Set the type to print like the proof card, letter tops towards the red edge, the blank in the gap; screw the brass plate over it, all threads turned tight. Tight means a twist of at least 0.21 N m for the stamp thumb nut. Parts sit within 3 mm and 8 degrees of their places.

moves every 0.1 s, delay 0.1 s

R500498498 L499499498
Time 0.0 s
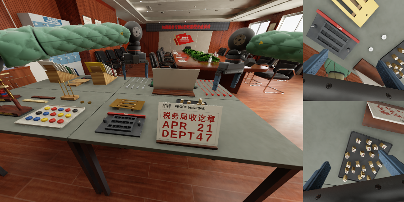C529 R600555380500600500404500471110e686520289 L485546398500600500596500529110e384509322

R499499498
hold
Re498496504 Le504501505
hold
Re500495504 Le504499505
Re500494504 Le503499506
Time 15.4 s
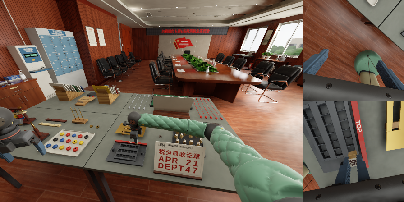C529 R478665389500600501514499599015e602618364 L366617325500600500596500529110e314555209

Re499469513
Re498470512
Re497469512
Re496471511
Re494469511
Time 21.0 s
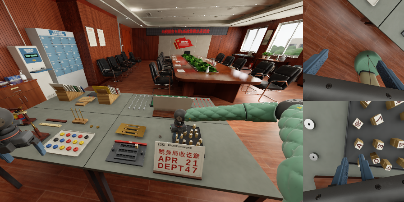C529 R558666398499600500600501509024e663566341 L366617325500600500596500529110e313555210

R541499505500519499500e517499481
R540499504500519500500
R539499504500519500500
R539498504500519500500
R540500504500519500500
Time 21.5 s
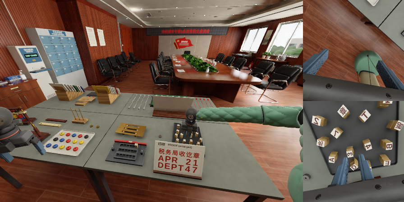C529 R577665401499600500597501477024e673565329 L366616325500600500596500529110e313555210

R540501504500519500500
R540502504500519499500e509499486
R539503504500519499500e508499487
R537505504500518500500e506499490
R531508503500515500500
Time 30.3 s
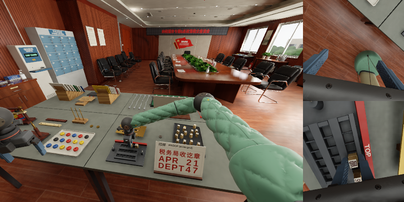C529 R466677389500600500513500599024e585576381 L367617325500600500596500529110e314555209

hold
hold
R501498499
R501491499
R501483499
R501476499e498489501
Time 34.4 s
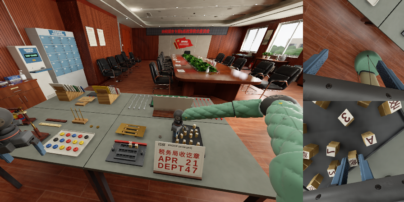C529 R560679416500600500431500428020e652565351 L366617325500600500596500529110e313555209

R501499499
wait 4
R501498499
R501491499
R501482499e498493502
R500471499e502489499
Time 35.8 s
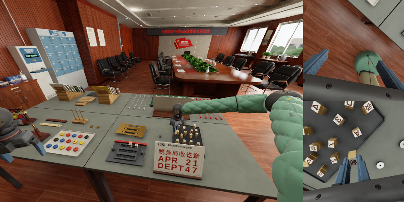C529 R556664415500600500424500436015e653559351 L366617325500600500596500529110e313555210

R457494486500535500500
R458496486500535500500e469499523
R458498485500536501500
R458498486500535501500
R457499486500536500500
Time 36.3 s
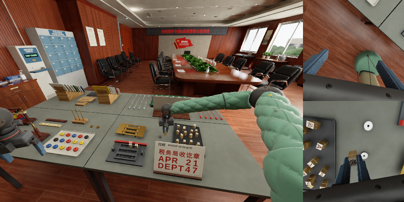C529 R535660408501600500400501491015e641558360 L366617325500600500596500529110e313555209

R457499486500536500500e463504522
R459499486500535501500e463505520
R457498486500536501500e463505519
R458499486500536500500e462506519
R459498486500535500500
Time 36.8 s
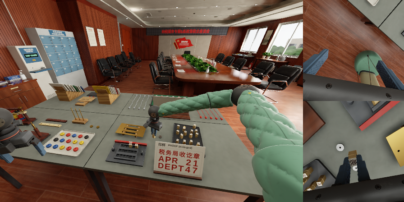C529 R509660400500600500419500559015e624560370 L366617325500600500596500529110e314555209

R458499486500535500500
R459500486501535501500
R458501486501535501500
R458502486500535500500e457510513
R462505487500532500500e459510511
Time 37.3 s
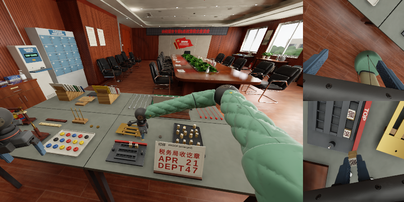C529 R489660394500600500464500593015e606563377 L366617325500600500596500529110e314555209

R468506490500528500500e464510509
R479508492500519501500 Le500501507
R490507496500510501500
R497502498
R501503498
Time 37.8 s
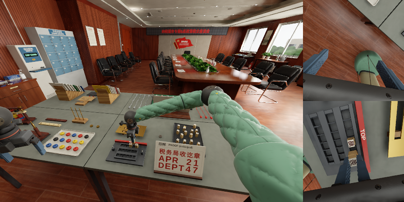C529 R473664389500600500512500599015e593566380 L367616325500600500596500529110e315554209

R501499499501500500500
hold
hold
hold
hold
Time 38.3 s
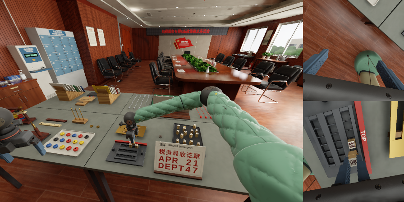C529 R472665388500600500513500599015e591566381 L366617325500600500596500529110e314555209

R503499500
R504499500
hold
hold
hold
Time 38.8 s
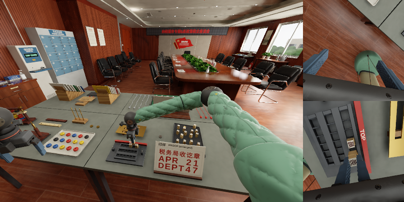C529 R473665389500600500513500599015e592566381 L367617325500600500596500529110e314554209

R500510499
R500521500
R501523499
R502517500500501500500
R501513499
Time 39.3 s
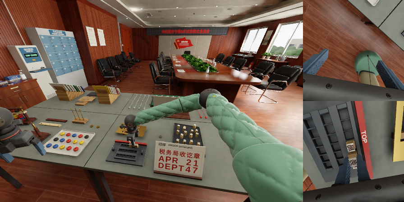C529 R473672389500600500513500599015e591571381 L367617325500600500596500529110e314554210

R501510499500500500500
R501506499
R501503499500500500510
R501501499500500500509
hold
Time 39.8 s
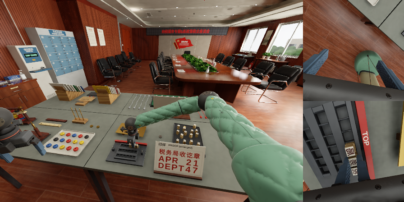C529 R473677389500600500514500599021e590574380 L367617325500600500596500529110e314555209

hold
R501498500
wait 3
R501497499
R501491499
R501484499
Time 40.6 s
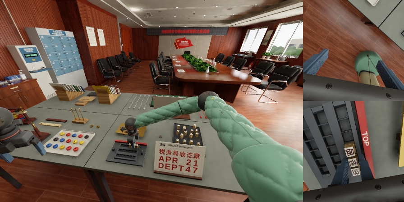C529 R473677389500600500513500599024e590574380 L367617325500600500596500529110e314554209

R501477499
R502470499500499500503
R507465499500495500500
R514460499500490500500
R526463499500480500500e523478495 Le500499507
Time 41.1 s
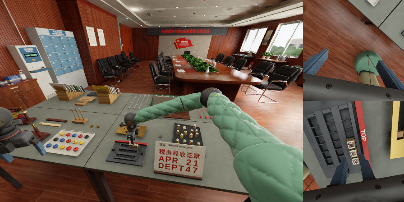C529 R474665389500600500510500599027e593567380 L367617325500600500596500529110e314555209

R538469498500469500500e533481492
R544478498500464500500e537486489
R546486498499462500500e536490488
R546493498499462500500 Le500503507
R545495499500462500500e536496485
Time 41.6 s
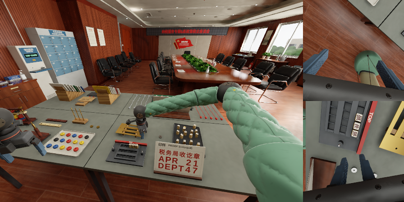C529 R492652388500600500459500591027e612559375 L366618325500600500596500529110e314555210

R545499498500462500500
R544496499500462500500
R545500498500463499500
R546499498500462499500e532499481
R545499498500462500500e530498480
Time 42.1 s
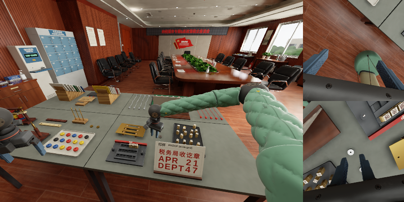C529 R515650388500600500410500543027e633556365 L366617325500600500596500529110e314555209

R545499498500462500500e532498478
R545500498500463500500e531499477
R544501498500463500500
R544505498500462500500
R545509498500462499500
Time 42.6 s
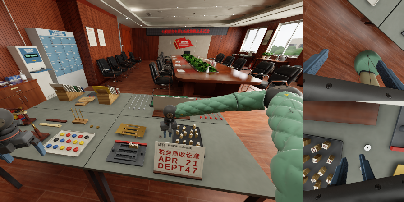C529 R538651387499600500403500476027e652555351 L366617325500600500596500529110e313555210

R545517498500463499500
R542525499500465500500
R532533499500473500500e510510489
R522537499500482500500e501508499
R510530499500490500500
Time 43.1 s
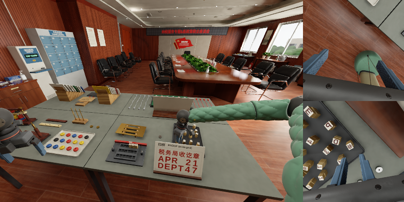C529 R557660387500600500432500426027e666560338 L366617325500600500596500529110e313555210

R503519499
R500508499
R500501499
hold
hold
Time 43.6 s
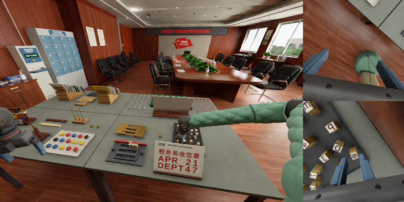C529 R561671387500600500442500418027e665561339 L366617325500600500596500529110e313555210

hold
hold
R499499499
R499499499
hold
hold
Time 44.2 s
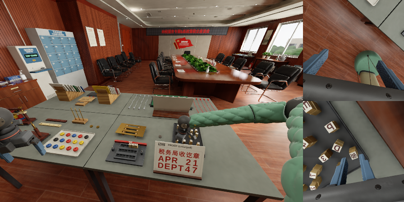C529 R561671387500600500442500419027e665561339 L366617325500600500596500529110e313555210

R500505499500498500500
R500511498500496500500
R501515498
R501515499
R501511500
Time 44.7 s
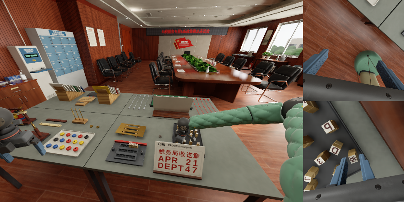C529 R561675387500600500445500417027e664563340 L366617325500600500596500529110e313555210

R500505499501500500473
R500501499
hold
hold
hold
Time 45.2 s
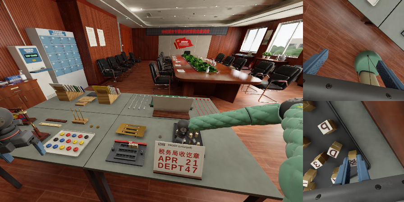C529 R561679387500600500445500417015e663564341 L366617325500600500596500529110e313555210

hold
hold
R501499499
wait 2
R501498499
R501491499
R500482499
R500471499e501490499
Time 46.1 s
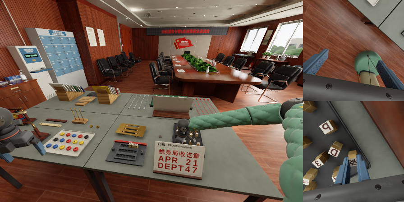C529 R561678387500600500445500417015e664564341 L366617325500600500596500529110e313555210

R498464499499502500500e502488499
R485466500499512500500e491491509
R469473501500523500500e479493522
R457482502500531500500e468496532
R452489501500536500500e462497536
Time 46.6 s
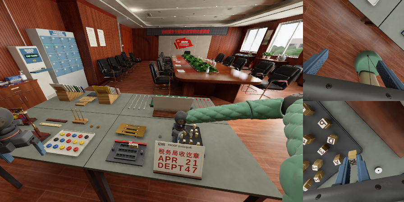C529 R552662388500600500427500431015e662559342 L365616326500600500596500529110e313555210

R452495501500537500500
R451496501500538500500
R452498500500538500500
R452498500501537501500
R452499500501538501500e455506529
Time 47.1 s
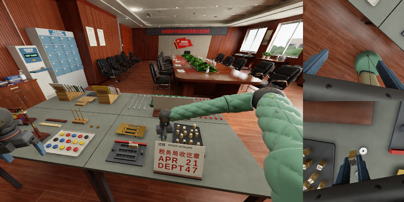C529 R526660388501600500400501492015e643559358 L366617325500600500596500529110e313555209

R453499502500538501500e454504528
R452498502500538500500
R452499502500538500500
R452499501501537501500
R453499501501538501500
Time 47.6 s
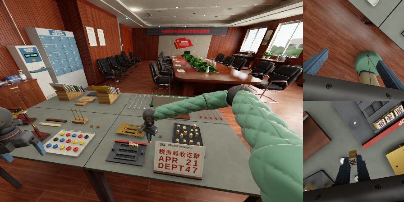C529 R503660389501600500414501551015e621562371 L366617325500600500596500529110e314555209

R453498501500538500500e452509517
R452499501500538500500e449508516 Le500500507
R452500501501537501500e449507514
R453503500501537501500
R456502502501535501500
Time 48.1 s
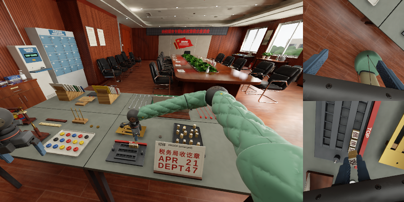C529 R475660390500600500473500596015e598566379 L366617325500600500596500529110e314555209

R463507501500530500500
R475509500500521500500
R487508500500512500500
R496504500501505501500
R500501499
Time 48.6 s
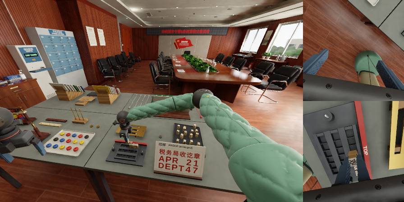C529 R461665390501600500513500599015e582571382 L367617325500600500596500529110e315555209

hold
hold
hold
hold
hold
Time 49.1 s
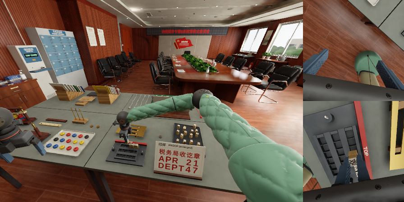C529 R460665390500600500513500599015e581571382 L367617325500600500596500529110e314555209

R502498499
hold
hold
hold
R502510500
R502521500
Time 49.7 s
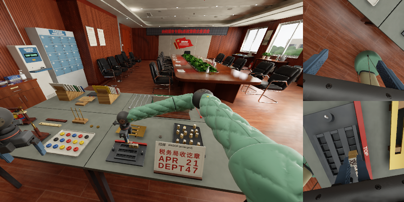C529 R461665390500600500513500599015e582571382 L367617325500600500596500529110e314555209

R502523499
R501517500500500500500
R501513499
R501510499
R501506499
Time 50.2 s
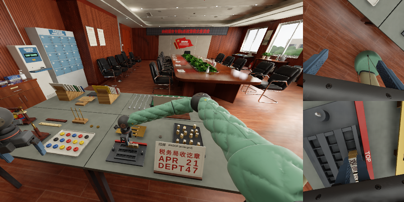C529 R461675390500600500513500599015e580577381 L367617325500600500596500529110e314555209

R502503499500501500510
R502500500500500500509
R501499500500500500500
hold
R501498499
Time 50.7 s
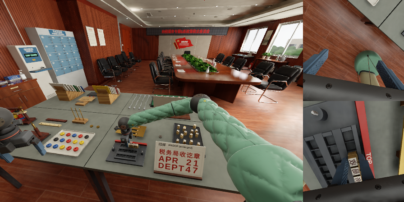C529 R461677390500600500513500599024e580578381 L367617325500600500596500529110e314555209

R501492499e495496501
R501484499
R501475499
R504473500
R518478504500498500500
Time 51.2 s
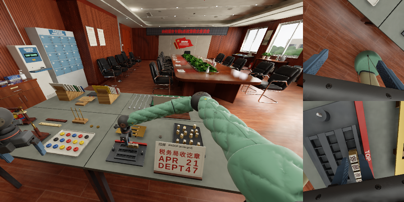C529 R461672390500600500514500599024e581574382 L367617325500600500596500529110e314555209

R534486509500496500500
R547493513500495500500
R553496514500495500500e540494492
R556498514500495500500
R556498514500494500500
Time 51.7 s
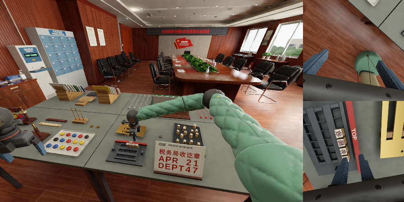C529 R476665395500600500508500600024e598569379 L367617325500600500596500529110e314555210

R556498515500494500500
R555498515500494500500
R555499515500494500500e538497484
R557500515500494500500e537496483
R556499515500494500500e533497483
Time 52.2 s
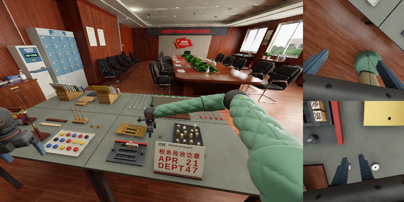C529 R507665404500600500496500600024e622567371 L366617325500600500596500529110e314555209

R555499514499494500500e532500482
R556498515500494500500e531499481
R556499515500495499500e529501481
R557498515500495499500e529498480
R556500515500494500500e527499480
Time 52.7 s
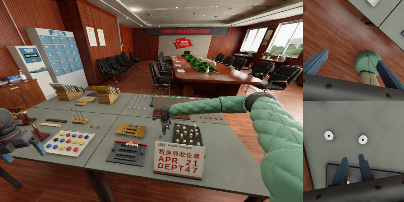C529 R535665412500600500485500599024e642566359 L366617325500600500596500529110e313555209

R555499515500494500500e524500481
R556499515500494500500e521500482
R555501515500494500500 Le500500508
R554502515500494500500
R549507513500495500500e512503488
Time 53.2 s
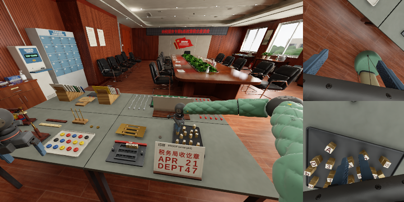C529 R564666421500600500475500597024e657565347 L366617325500600500596500529110e313555209

R543507512501496500500
R528511507501497499500
R515511502
R504505501
R501501500500500500500
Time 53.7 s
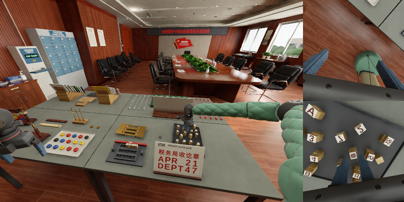C529 R582672426500600500468500595024e663567341 L366618325500600500596500529110e313555210

hold
R500498498
hold
hold
hold
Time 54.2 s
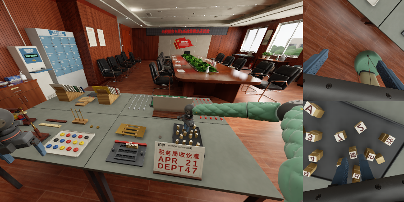C529 R583672426500600500468500595024e663567341 L366618325500600500596500529110e313555209

R499498499
hold
hold
hold
R500505498
R500512498
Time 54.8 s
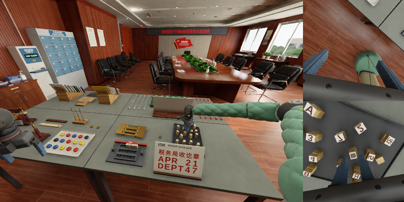C529 R583672426500600500468500595024e663567341 L366618325500600500596500529110e313555210

R500516498500501500500
R500515499
R500510499
R500505499
hold
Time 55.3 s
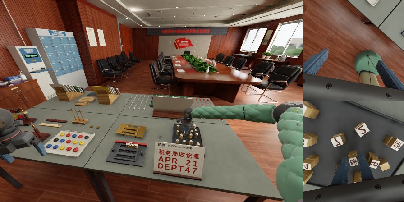C529 R582679425500600500469500595024e661570342 L366618325500600500596500529110e313555209

hold
R501498499500500500476
hold
hold
R500499499
